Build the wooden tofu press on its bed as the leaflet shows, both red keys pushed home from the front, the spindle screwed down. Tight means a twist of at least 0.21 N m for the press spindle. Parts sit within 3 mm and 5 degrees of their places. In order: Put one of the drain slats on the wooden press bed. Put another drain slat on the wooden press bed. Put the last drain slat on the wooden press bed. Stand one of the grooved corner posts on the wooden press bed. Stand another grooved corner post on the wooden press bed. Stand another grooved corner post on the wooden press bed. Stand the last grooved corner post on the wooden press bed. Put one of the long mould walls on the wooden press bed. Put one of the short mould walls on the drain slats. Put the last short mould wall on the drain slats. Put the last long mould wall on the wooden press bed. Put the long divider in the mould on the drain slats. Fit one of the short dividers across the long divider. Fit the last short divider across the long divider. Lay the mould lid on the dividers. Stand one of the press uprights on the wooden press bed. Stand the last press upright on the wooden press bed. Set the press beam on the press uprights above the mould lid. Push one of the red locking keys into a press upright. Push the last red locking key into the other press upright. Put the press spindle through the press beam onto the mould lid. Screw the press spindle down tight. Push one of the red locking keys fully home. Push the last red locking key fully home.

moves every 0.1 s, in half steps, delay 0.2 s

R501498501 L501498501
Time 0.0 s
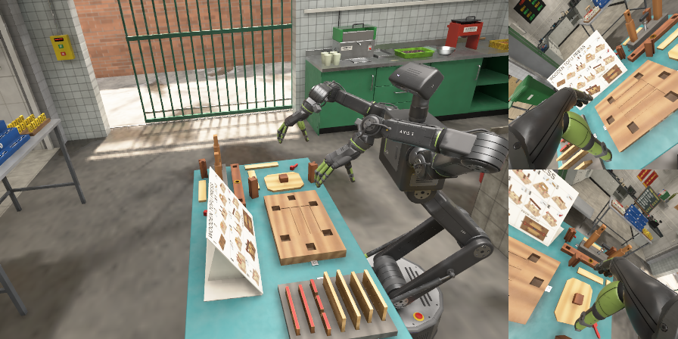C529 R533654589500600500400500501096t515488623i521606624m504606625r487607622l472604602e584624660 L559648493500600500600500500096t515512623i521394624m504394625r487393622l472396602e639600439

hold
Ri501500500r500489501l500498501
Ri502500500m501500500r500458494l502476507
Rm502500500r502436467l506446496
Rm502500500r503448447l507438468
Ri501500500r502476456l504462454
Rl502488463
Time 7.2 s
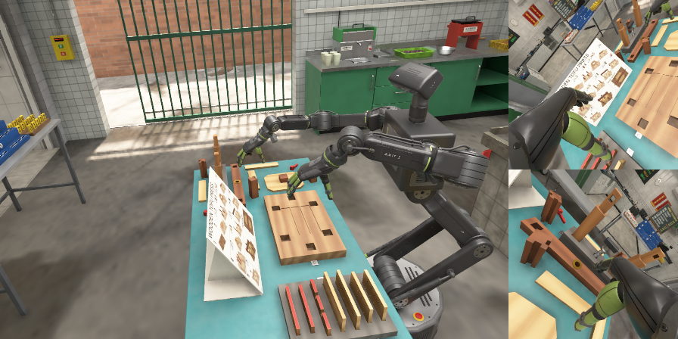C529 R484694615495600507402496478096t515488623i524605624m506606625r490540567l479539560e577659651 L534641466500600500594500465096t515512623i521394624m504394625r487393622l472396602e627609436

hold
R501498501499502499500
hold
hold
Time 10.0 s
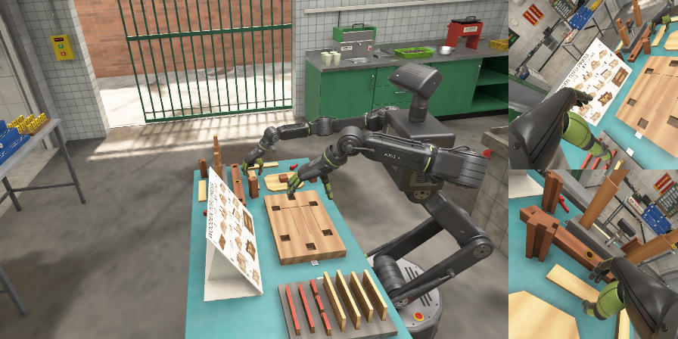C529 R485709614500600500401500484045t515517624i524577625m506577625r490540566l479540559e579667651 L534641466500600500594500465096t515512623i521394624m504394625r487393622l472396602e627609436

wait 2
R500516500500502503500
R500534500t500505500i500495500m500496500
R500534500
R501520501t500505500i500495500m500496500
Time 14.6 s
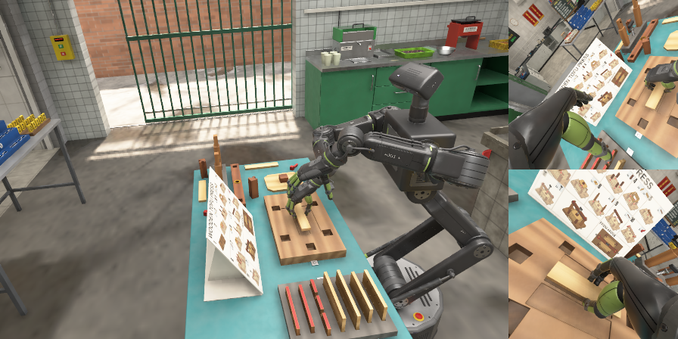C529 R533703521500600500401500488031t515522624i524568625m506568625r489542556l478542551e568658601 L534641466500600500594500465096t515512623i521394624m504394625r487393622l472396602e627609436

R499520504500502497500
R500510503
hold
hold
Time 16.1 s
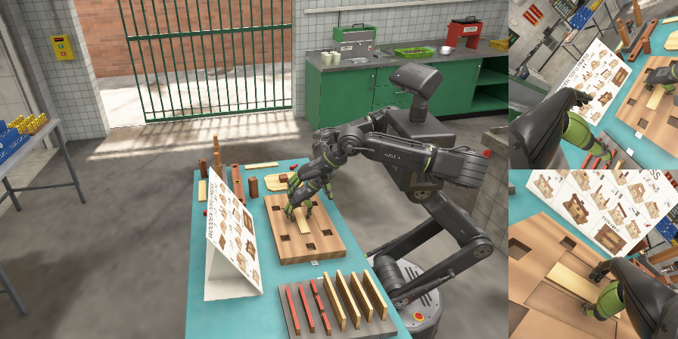C529 R532708521502600500401502490050t515514625i524578626m506580625r490541560l478540554e569661601 L534641466500600500594500465096t515512623i521394624m504394625r487393622l472396602e627608436

Rt500501500l500500502
Rl500500501
hold
R500484506500502500500
R499460513500504500500e495476503
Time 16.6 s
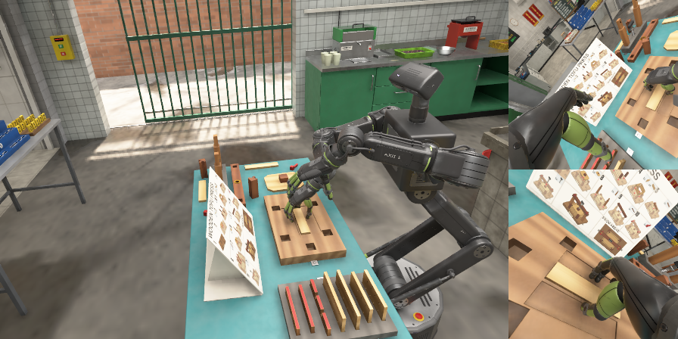C529 R533708521502600500401502490049t515515625i524578626m506579625r490540566l478539559e569661601 L534641466500600500594500465096t515512623i521394624m504394625r487393622l472396602e627608436

R491454540500512500500e489454525
R479472581500526500500e489466552
R470490612500538500500e493488571
R466500625499544499500e497502575
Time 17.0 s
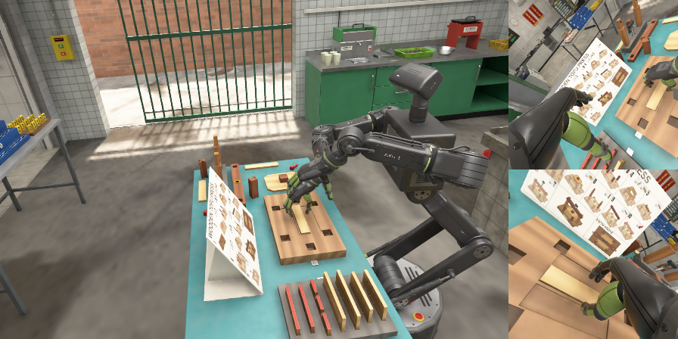C529 R532703523502600499400502492049t515515625i524578626m506579625r490540566l478539559e568656603 L534641466500600500594500465096t515512623i521394624m504394625r487393622l472396602e627609436

R465502627500544500500e502502574
R466502625500542500500e506502572
R468502624501542501500e508500566
R466502622503542500500
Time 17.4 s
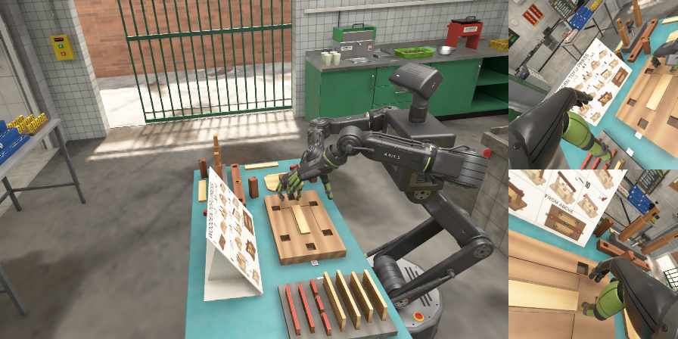C529 R525701546501600498402502520049t515515625i524578626m506579625r490540566l478539559e567655620 L534641466500600500594500465096t515512623i521394624m504394625r487393622l472396602e627609436

R465504624501542499500
R465504627500544500500
R467502628501544501500e516500551
R466502625501542501500e515494546
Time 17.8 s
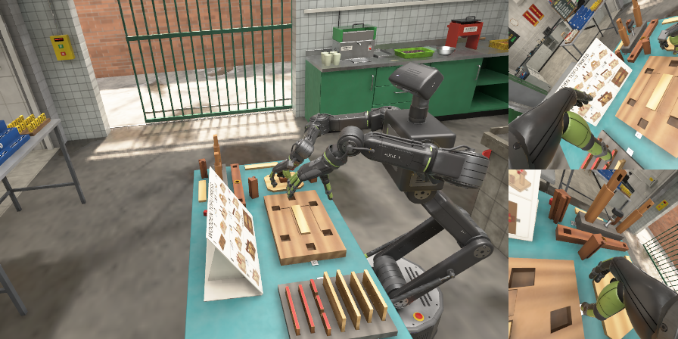C529 R517702576501600498415502553049t515515625i524578626m506579625r490540566l478539559e570655634 L534641466500600500594500465096t515512623i521394624m504394625r487393622l472396602e627609436

R466502625500542500500e514496539
R465502624500542500500e513496533
R466502625501544501500
R466500625501544501500
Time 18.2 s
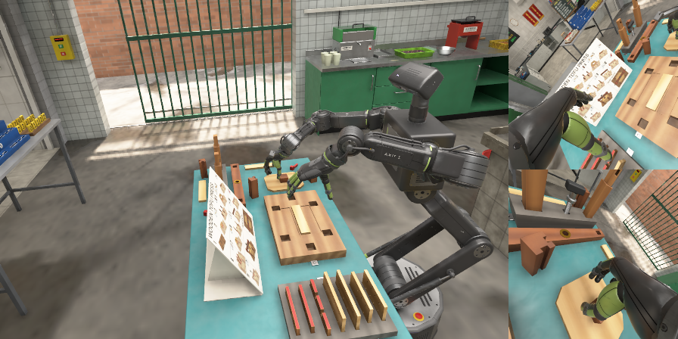C529 R509703603500600498436501577049t515515625i524578626m506579625r490540566l478539559e573655645 L534641466500600500594500465096t515512623i521394624m504394625r487393622l472396602e627609436

R468502624501542501500
R466502620501540501500
R471506608501536501500
R478514585501528501500
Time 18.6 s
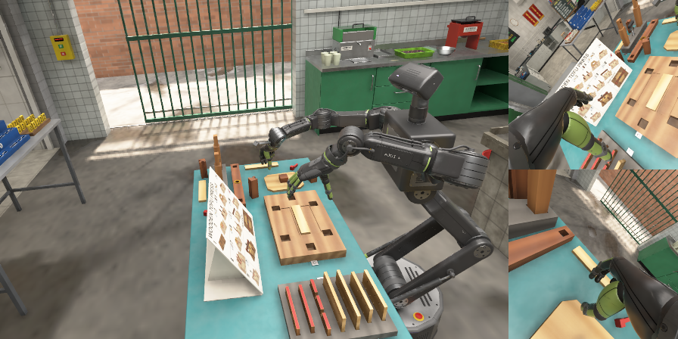C529 R501704630500600499464501593049t515515625i524578626m506579625r490540566l478539559e575655649 L534641466500600500594500465096t515512623i521394624m504394625r487393622l472396602e627609436

R486520555501520501500e493502481
R494522524e492502485
R499516507
R503508500500500500500
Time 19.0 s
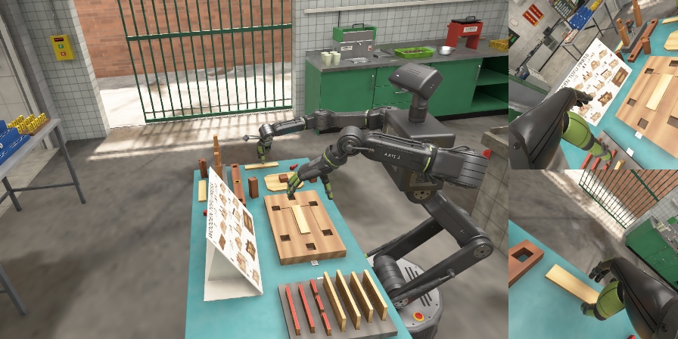C529 R496707649500600499486501599049t515515625i524578626m506579625r490540566l478539559e574655647 L534641466500600500594500465096t515512623i521394624m504394625r487393622l472396602e627609436

R503500500
hold
hold
hold
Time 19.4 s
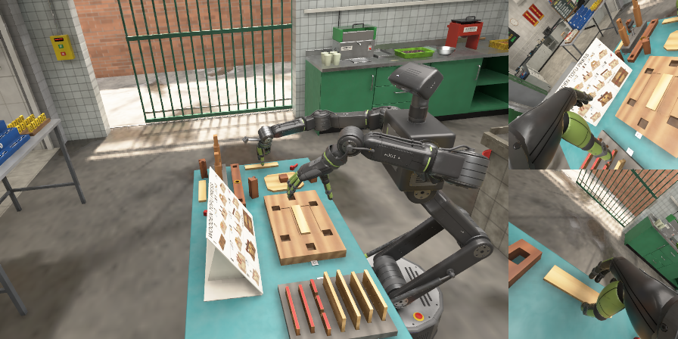C529 R496710649500600499487501599049t515515625i524578626m506579625r490540566l478539559e574656646 L534641466500600500594500465096t515512623i521394624m504394625r487393622l472396602e628609436

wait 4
R501518499
R500534497t500505500i500494500m500495500
R500534497503500500500
R501520501t500505500i500494500m500495500
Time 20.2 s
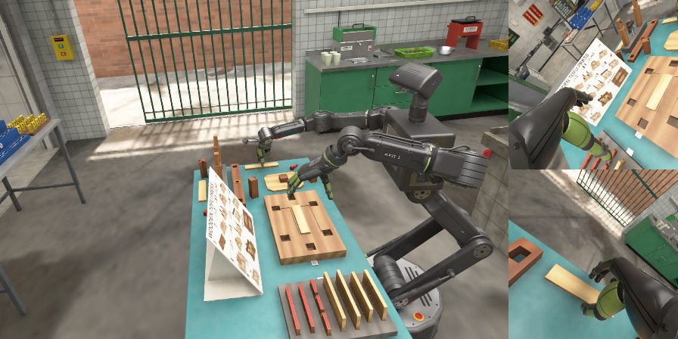C529 R496712649500600499487501599048t515515625i524578626m506579625r490540566l478539559e574657645 L535641466500600500594500465096t515512623i521394624m504394625r487393622l472396602e627609436

R503510500t500505500i500494500m500495500
R501502501t500504500i500494500m500495500
Rt500505500i500494500m500495500
Rt500501500i500499500m500495500
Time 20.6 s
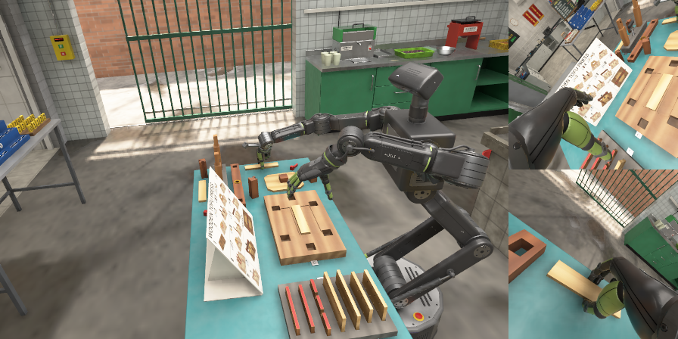C529 R495716649500600500487499599037t515520625i524571626m506573625r490540566l478539559e573659643 L534641466500600500594500465096t515512623i521394624m504394625r487393622l472396602e627609436

Rm500495500
Rt501509498i499494498m500497499r500500499
R503498500500498500500t502517496i499490497m500495497r500500497l501500498
R507480493500496500500t502524494i499488497m500492496
R513458479500492500500r500500497l501500497
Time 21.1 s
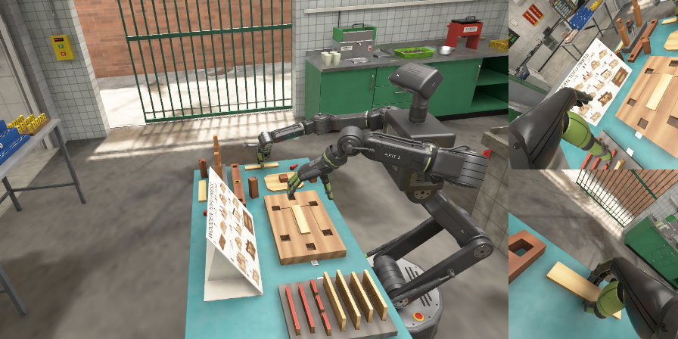C529 R495716649500600500487500599033t515520625i524568626m506568626r490540566l478539559e573659643 L534641466500600500594500465096t515512623i521394624m504394625r487393622l472396602e627609436

R525448445501480501500r500500497
R539452414503468503500l501500498
R544454400504462501500r500500497l500500498e507484519
R543456394503460500500e499482504
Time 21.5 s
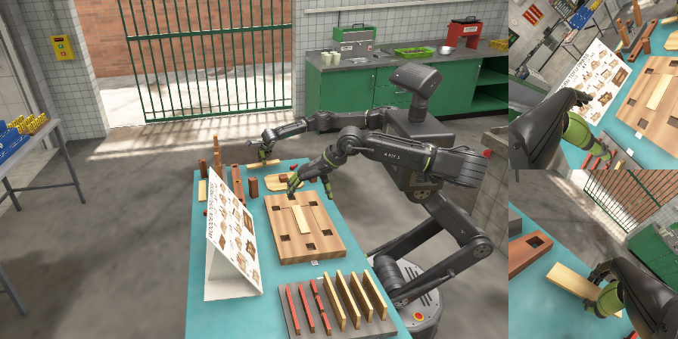C529 R498710643499600501479499598031t515522624i524567626m506568625r490540562l479539556e575657648 L534641466500600500594500465096t515512623i521394624m504394625r487393622l472396602e627609436

R545464392503460500500r500501497l500500498e496484496
R546470391501460501500e492490488
R546474388501460501500r500501498l500501498e489490479
R546480388501460501500
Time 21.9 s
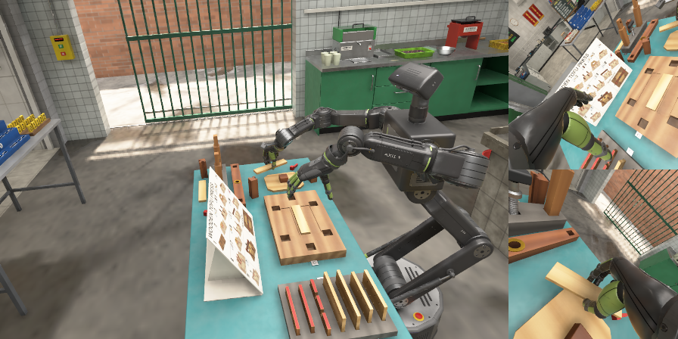C529 R507701620497600504452495588031t514522624i524567626m506568625r490540559l479539554e576654650 L534641466500600500594500465096t515512623i521394624m504394625r487393622l472396602e627609436

R549488388503460503500
R549490388503460503500t503522494r500501499l500501499
R547494390501460501500e481498449
R547496390500460503500e483498447
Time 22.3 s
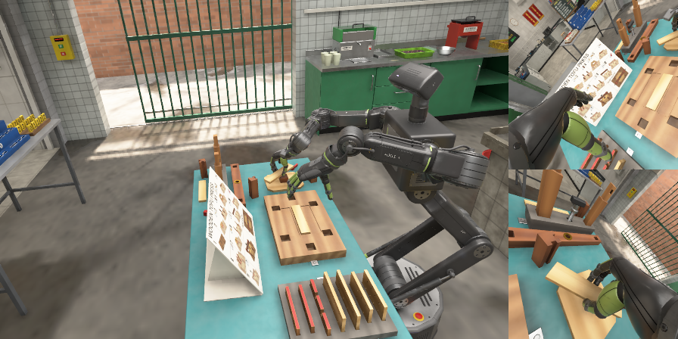C529 R518697593493600505426492566031t514522624i524567626m506568625r490541558l478540552e573653645 L534641466500600500594500465096t515512623i521394624m504394625r487393622l472396602e627609436

R547496390500460503500t503521495r500501499l500501499e484498446
R547498390500462503500e485500439
R549496388502460504500e486496431
R547496390502460504500e490500430
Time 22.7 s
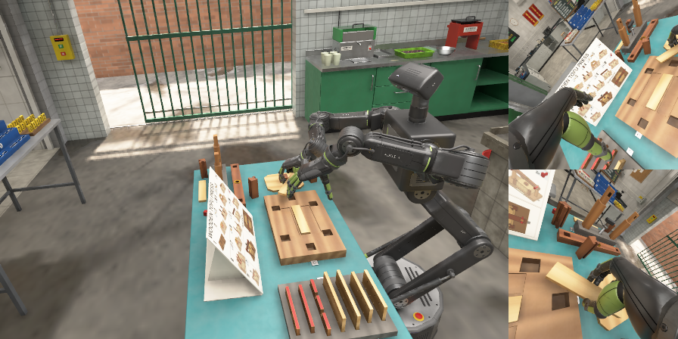C529 R526696571491599504411490545031t515522624i524568626m506568625r490542557l478541551e569653634 L534641466500600500594500465096t515512623i521394624m504394625r487393622l472396602e627609436

R546496391500462503500e493498430
R546496391499462504500e496496432
R548498395500462503500e499498435
R544498402500464503500e503498433
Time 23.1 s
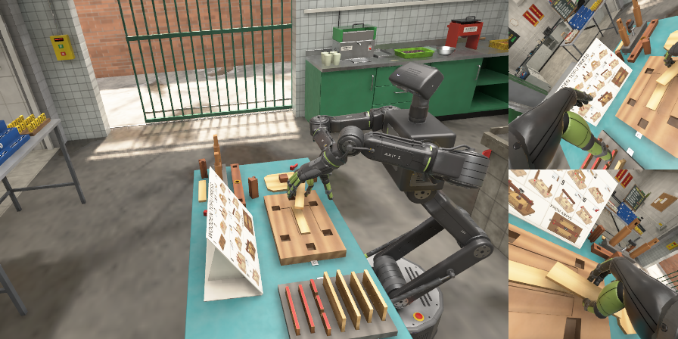C529 R536696547487599502402487517031t515522624i524568626m506568625r490542556l478542551e567652619 L534641466500600500594500465096t515512623i521394624m504394625r487393622l472396602e627608436

R532512427500472503500e504506453
R521526452497482503500e505516467
R511530478e503516484
R504522496e502514494
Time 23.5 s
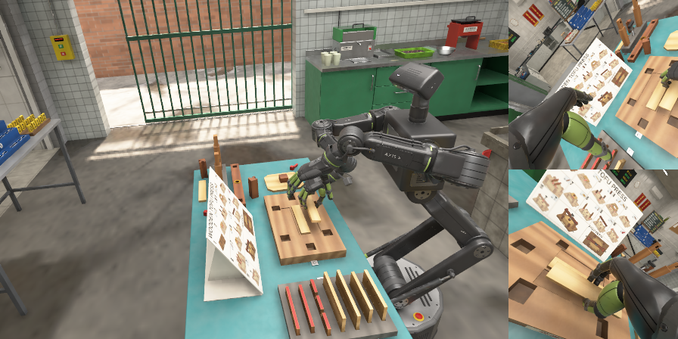C529 R544697526484599500402484492031t515522624i524568626m506568625r490542556l478542551e567652605 L535641465500600500594500465096t515512623i521394624m504394625r487393622l472396602e627608436

R500510503500498500500
hold
R503498503
hold
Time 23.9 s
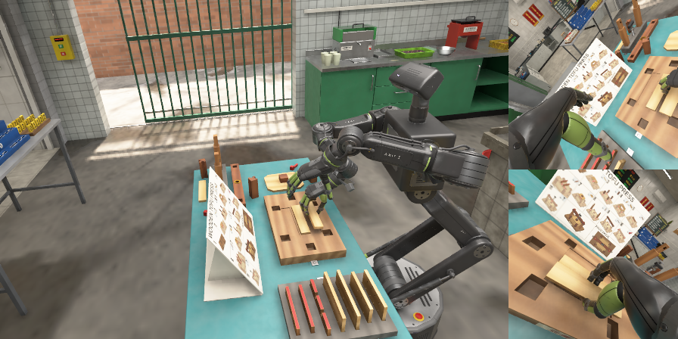C529 R545702523484599498402484488031t515522624i524568626m506568625r490542556l478542551e568655604 L534641466500600500594500465096t515512623i521394624m504394625r487393622l472396602e627608436

hold
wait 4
R496510502496502499500e503524503
R492522503491504498500e506546508
R495520503493504499500e506538505
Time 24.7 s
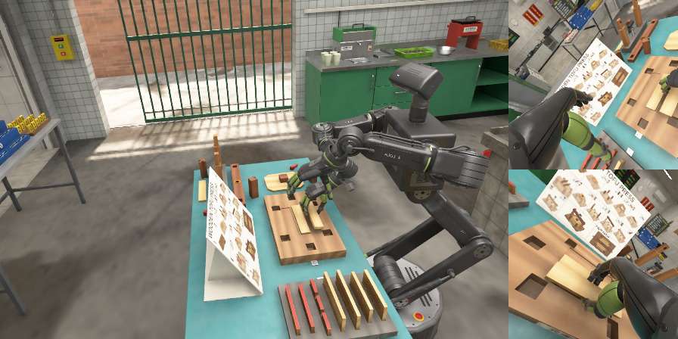C529 R545702523484599498402484488031t515522624i524568626m506568625r490542556l478542551e568655604 L534641466500600500594500465096t515512623i521394624m504394625r487393622l472396602e627608436

R499510501
hold
hold
hold
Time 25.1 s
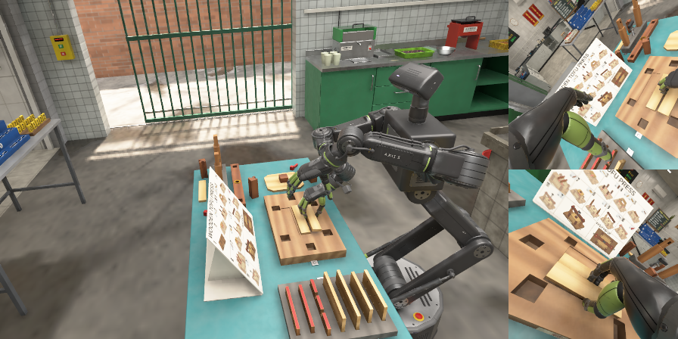C529 R544706523485599494402484490031t515522624i524568626m506568625r490542556l478542551e568662605 L534641466500600500594500465096t515512623i521394624m504394625r487393622l472396602e627609436

hold
R501500501t501511498i499494499m500496499
Rt500501500i500499500m500499500
Rt500498500i500502500m500502500
Rt500496500i500504500m500504500
Rt500491500i500511500m500509500r500499502l500499501
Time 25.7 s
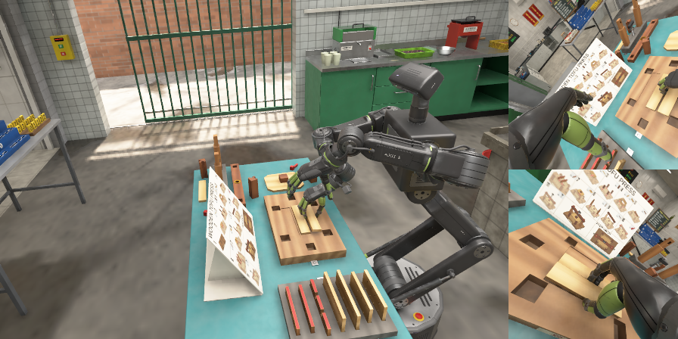C529 R544706523485599494402484490032t515522624i524568626m506569625r490542556l478542551e568662605 L534641466500600500594500465096t515512623i521394624m504394625r487393622l472396602e627609436

Rt500490500i499512499m500509500r500497503l501497503
Rt500490500i499507499m500505500r500499506l501499504
Rt500491500i499501499r500499504l501499506
Ri500498500r500500503
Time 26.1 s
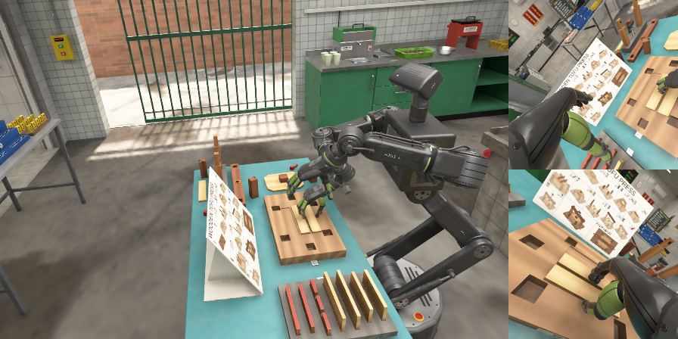C529 R544706522485599494402484490045t515518624i524578626m506577625r490541558l478541552e568662605 L534641466500600500594500465096t515512623i521394624m504394625r487393622l472396602e627609436

Rr500500502l500499504
Rt500494500r500500502
Rr500500502
Rr500500502
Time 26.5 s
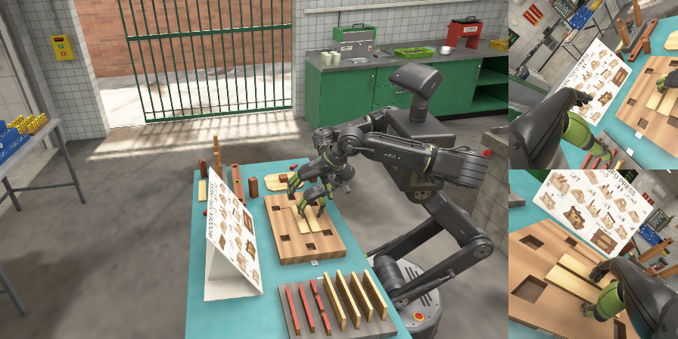C529 R544706522485599494402484491050t515513624i524578625m506579625r490540563l478539559e568662605 L534641466500600500594500465096t515512623i521394624m504394625r487393622l472396602e627609436

Rt500496501r500500502l501500501
hold
R503486503t500497501
R503458503
R501422501t500503500
R501392501t500505500e491416492
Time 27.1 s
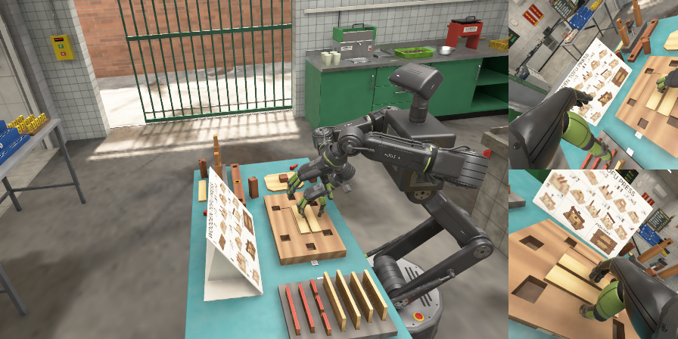C529 R544704523485599494402485490054t515510625i524578625m506579625r490540566l479539560e568661605 L534641466500600500594500465096t515512623i521394624m504394625r487393622l472396602e627609436

R504386501e493380496 Le501498499
R504400501e501380496
R503428503e506418500
R501450501e505458497
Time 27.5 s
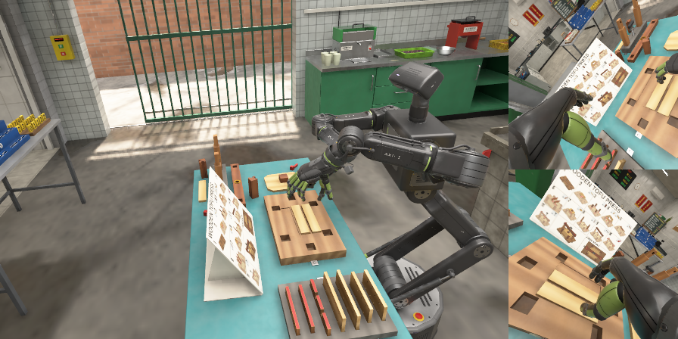C529 R544683522485599494402484490050t515514625i524578625m506578625r490540566l479539560e567645605 L534641466500600500594500465096t515512623i521394624m504394625r487393622l472396602e627608436

R500472503e503482497
hold
R501496501
hold
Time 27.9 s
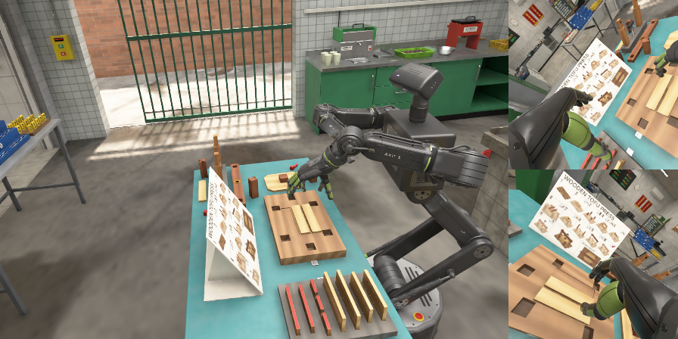C529 R544674522485599495402484490049t515514625i524578625m506578625r490540566l479539560e568633605 L534641466500600500594500465096t515512623i521394624m504394625r487393622l472396602e627608436

hold
B500498501
B498494503
B496487505
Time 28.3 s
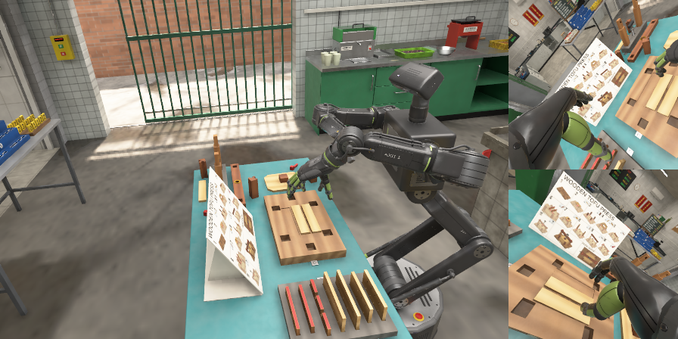C529 R544674522485599495402484490049t515514625i524578625m506578625r490540566l479539560e568633605 L534641466500600500594500465096t515512623i521394624m504394625r487393622l472396602e627608436

B493479508
R503496508 B491472511
B490466514
B488460516
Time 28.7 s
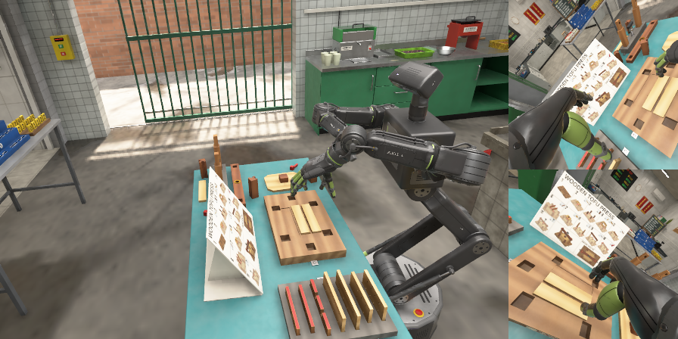C529 R547674526485599494402484488049t515514625i524578625m506578625r490540566l479539560e569633609 L538641470500600500594500467096t515512623i521394624m504394625r487393622l472396602e631608441

B486453519
B485449520
B484444522
B483440524
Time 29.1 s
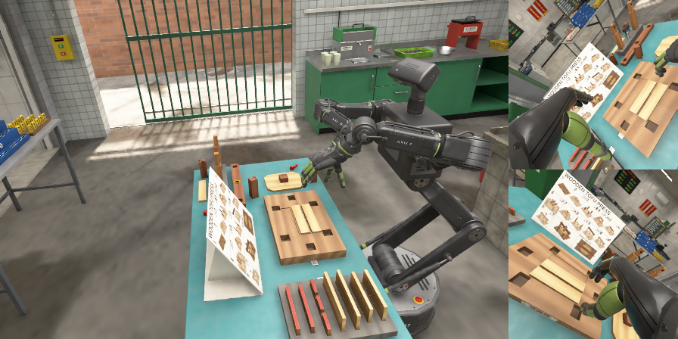C529 R554674540485599494403484483049t515514625i524578625m506578625r490540566l479539560e571633622 L549641482500600500596500472096t515512623i521394624m504394625r487393622l472396602e642608457

B482436526
B481434527
B480432527
B480431528
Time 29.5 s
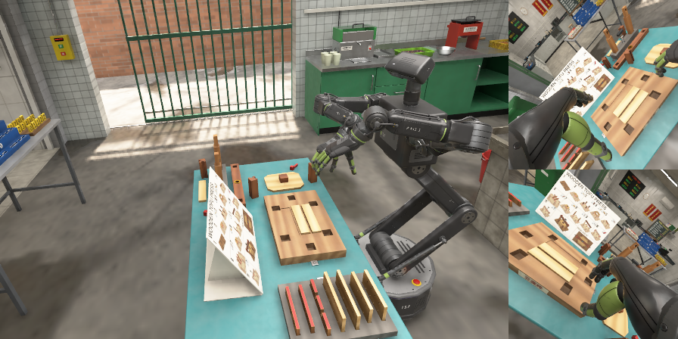C529 R563674559486599492404484476049t515514625i524578625m506578625r490540566l479539560e574633642 L562641501500600500598500479096t515512623i521394624m504394625r487393622l472396602e656608482

B480430528
B480431528
B480431528
B481434527
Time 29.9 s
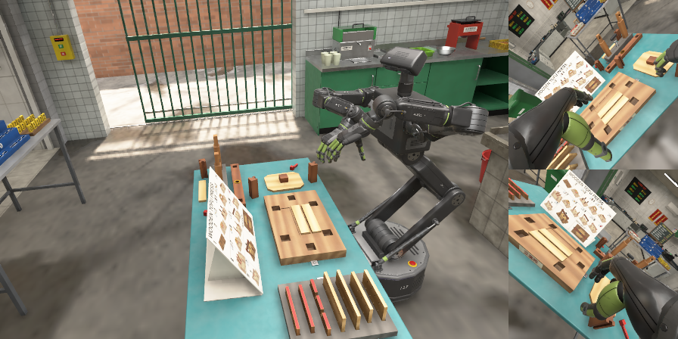C529 R572674581486599491406484468049t515514625i524578625m506578625r490540566l479539560e576633664 L576641524500600500599500487096t515512623i521394624m504394625r487393622l472396602e671608512

B482436526
B483439524
B484443523
B484447521
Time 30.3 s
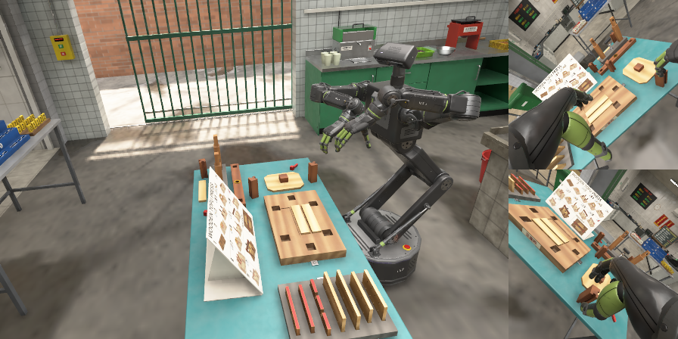C529 R579674603487599490409484461049t515514625i524578625m506578625r490540566l479539560e576633686 L587641546500600500600500495096t515512623i521394624m504394625r487393622l472396602e683608542

B486453519
B488459516
B490465514
B491471512
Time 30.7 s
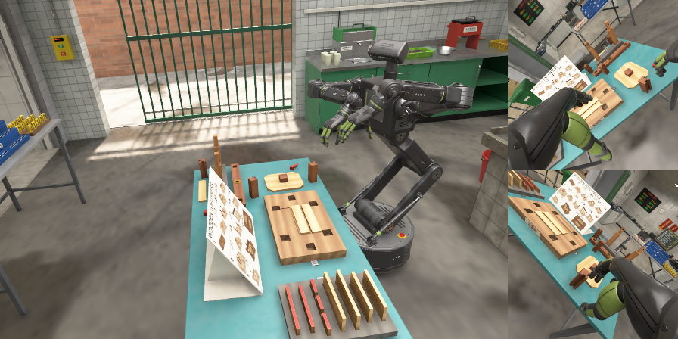C529 R582674621488599489412484455049t515514625i524578625m506578625r490540566l479539560e575633704 L594641564500600500600500501096t515512623i521394624m504394625r487393622l472396602e690608567

B493478509
B495485506
B498492503
B500496503
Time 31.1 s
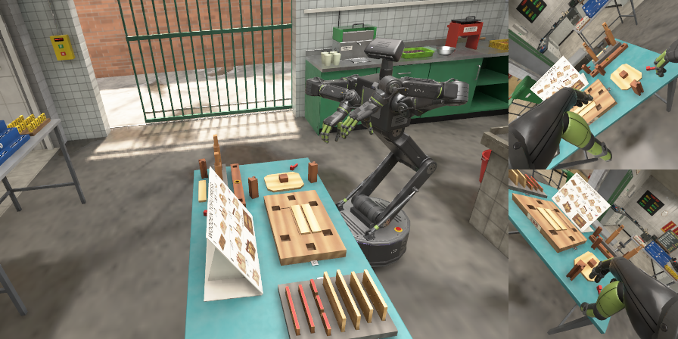C529 R584674630488599489413484453049t515514625i524578625m506578625r490540566l479539560e574633714 L597641574500600500600500505096t515512623i521394624m504394625r487393622l472396602e694609582

B502495505
B504490511
B507484518
B509478523
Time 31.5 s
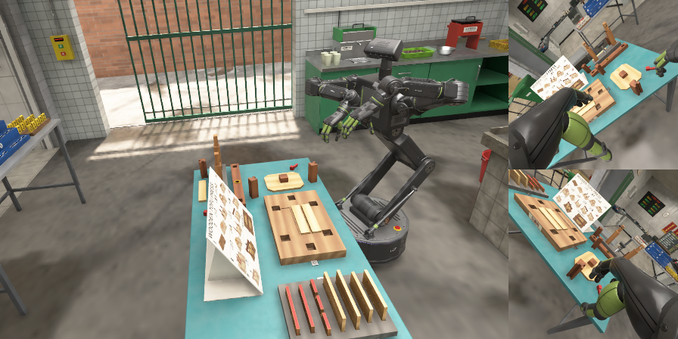C529 R584674630488599489414484451049t515514625i524578625m506578625r490540566l479539560e573633715 L598641574500600500600500506096t515512623i521394624m504394625r487393622l472396602e695609585

B511472529
B513467534
B516463540
B518458545
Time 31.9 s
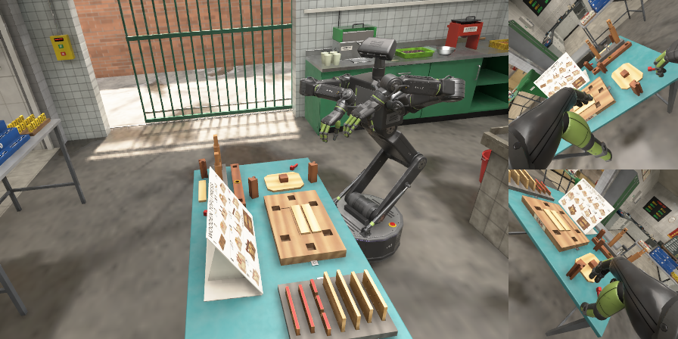C529 R582674632489599488418484445049t515514625i524578625m506578625r490540566l479539560e565633716 L600641577500600500599500514096t515512623i521394624m504394625r487393622l472396602e696608594

B520454550
B521450553
B523446557
B525443561
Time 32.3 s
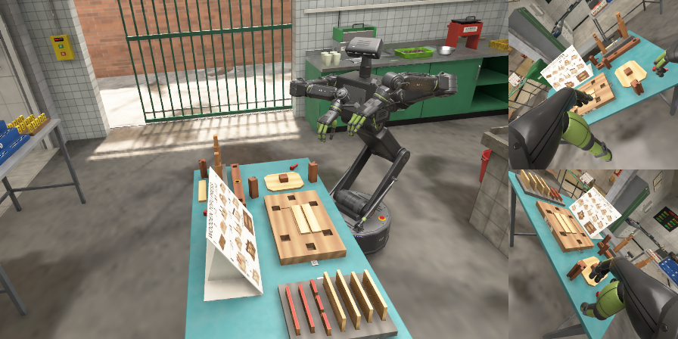C529 R579674634491599487427484434049t515514625i524578625m506578625r490540566l479539560e551633715 L605641582500600500596500527096t515512623i521394624m504394625r487393622l472396602e697608611

B527441565
B529437568
B529436569
B530434571
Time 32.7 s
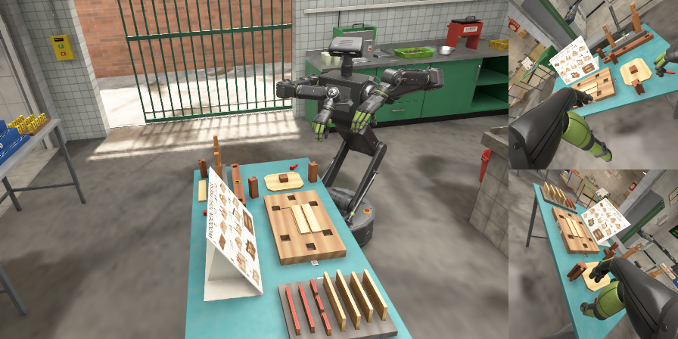C529 R574674636493599485438484423049t515514625i524578625m506578625r490540566l479539560e532633710 L608641589500600500591500543096t515512623i521394624m504394625r487393622l472396602e694608635

B530433572
B531432573
B531432573
B531433573
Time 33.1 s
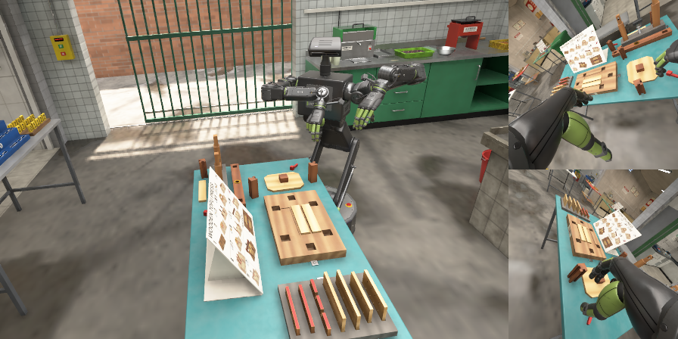C529 R568674637496599484456484412049t515514625i524578625m506578625r490540566l479539560e511633701 L611641598500600500580500561096t515512623i521394624m504394625r487393622l472396602e685608661

B530434572
B530435570
B529436569
B527439566
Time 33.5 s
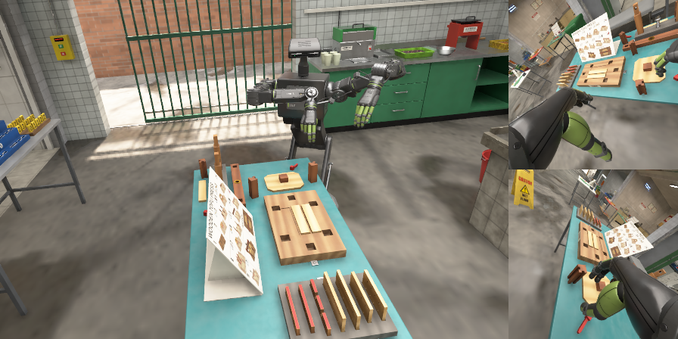C529 R561674636501599484479484404049t515514625i524578625m506578625r490540566l479539560e492633686 L612641610500600500562500578096t515512623i521394624m504394625r487393622l472396602e671608686

B526442563
B525444560
B523448556
B521451552
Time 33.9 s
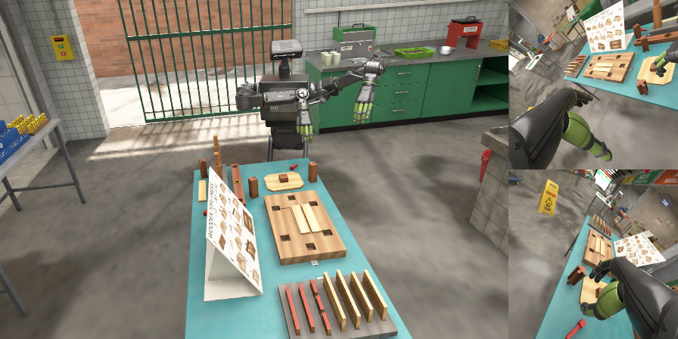C529 R556674635503599484496484401049t515514625i524578625m506578625r490540566l479539560e478633670 L611641618500600500548500588096t515512623i521394624m504394625r487393622l472396602e653608705

B519455548
B517460543
B515465538
B513469533
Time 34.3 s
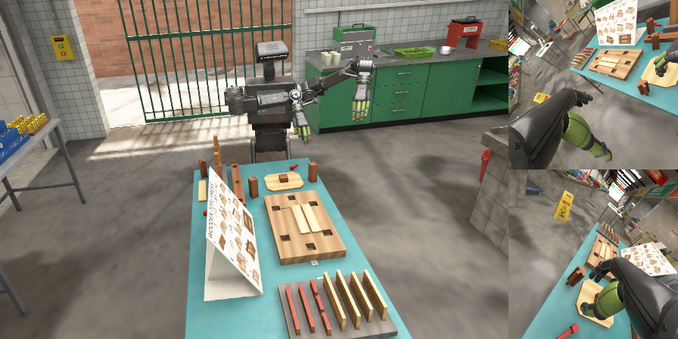C529 R551674633506599485513484402049t515514625i524578625m506578625r490540566l479539560e469633655 L608641625500600500531500595096t515512623i521394624m504394625r487393622l472396602e636609718

B510474527
B508480521
B506486515
B503492509
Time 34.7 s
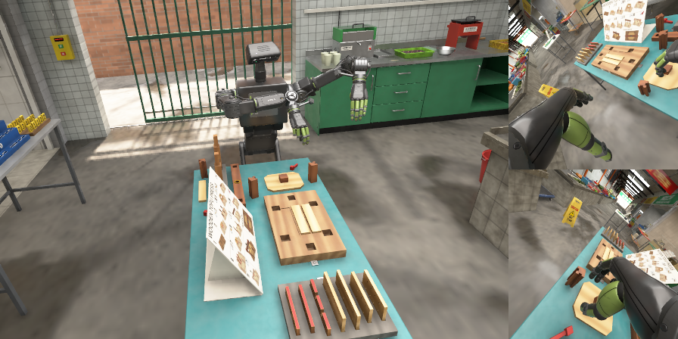C529 R549674631507599486522484404049t515514625i524578625m506578625r490540566l479539560e465633645 L606641629500600500522500597096t515512623i521394624m504394625r487393622l472396602e625609725

hold
hold
hold
hold
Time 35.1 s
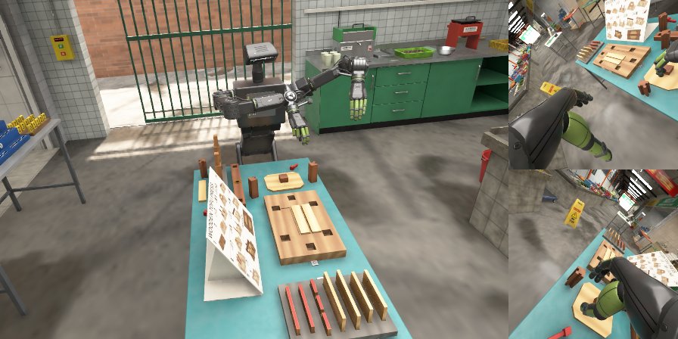C529 R548674631508599486525484404049t515514625i524578625m506578625r490540566l479539560e464633642 L606641630500600500520500598096t515512623i521394624m504394625r487393622l472396602e621609727

hold
R484476497500496500500t500493499i500508500m500508500e486476501
R468456493500492500500t500487499i500513500m500513500e464466498
R434456484501482501500i500512500m500512500e421478489
